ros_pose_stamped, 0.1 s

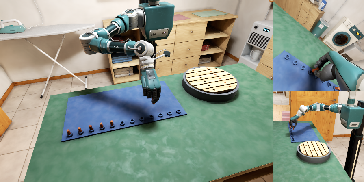R 607 -187 118, 0 -1 -100, 100 0 0, 4, tips 15 37 125, 24 55 126, 7 57 126, -10 41 61, -22 40 55. Base. Camera 1127 -380 586, -78 17 -61, 24 97 -4
pose: {position: {x: 0.6075, y: -0.1874, z: 0.1177}, orientation: {x: 0.706, y: 0.708, z: -0.003, w: 0.002}}
gripper: {position: 0.0042}
thumb: {thumb_x: 0.0148, thumb_y: 0.0366, thumb_z: 0.1248}
index: {index_x: 0.0239, index_y: 0.0547, index_z: 0.1262}
middle: {middle_x: 0.0066, middle_y: 0.0569, middle_z: 0.1258}
ring: {ring_x: -0.0096, ring_y: 0.0408, ring_z: 0.0606}
little: {little_x: -0.0217, little_y: 0.0405, little_z: 0.0554}
base: {forward: 0.0000, left: 0.0000, turn_left: 0.000}

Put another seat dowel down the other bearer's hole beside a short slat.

pose: {position: {x: 0.6017, y: -0.1279, z: 0.1181}, orientation: {x: 0.678, y: 0.735, z: -0.003, w: 0.002}}
gripper: {position: 0.0000}
thumb: {thumb_x: 0.0156, thumb_y: 0.0430, thumb_z: 0.1226}
index: {index_x: 0.0229, index_y: 0.0519, index_z: 0.1244}
middle: {middle_x: 0.0064, middle_y: 0.0542, middle_z: 0.1248}
ring: {ring_x: -0.0096, ring_y: 0.0408, ring_z: 0.0604}
little: {little_x: -0.0206, little_y: 0.0403, little_z: 0.0557}
